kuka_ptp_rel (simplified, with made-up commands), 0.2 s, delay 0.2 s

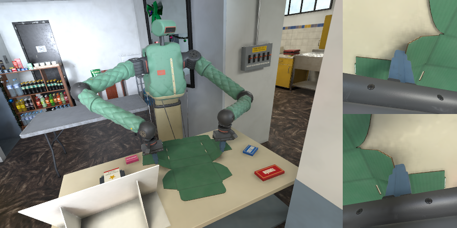R joints 85 41 -107 95 87 -65 54, 806 -184 38, 0 10 -100, 0 -100 -10, 0. L joints 48 37 -53 95 61 -95 45, 805 201 38, 0 -10 -100, 0 -100 10, 0. Torso joints 845. Base. Camera 1653 -168 676, -91 10 -39, 15 98 -10

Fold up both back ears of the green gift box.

R: PTP_REL {A1 -2.34, A2 0.93, A3 3.41, A4 0.08, A5 4.47, A6 3.55, A7 -3.65}
L: PTP_REL {A1 -1.89, A2 -0.57, A3 3.18, A4 0.05, A5 4.45, A6 3.44, A7 -1.52}
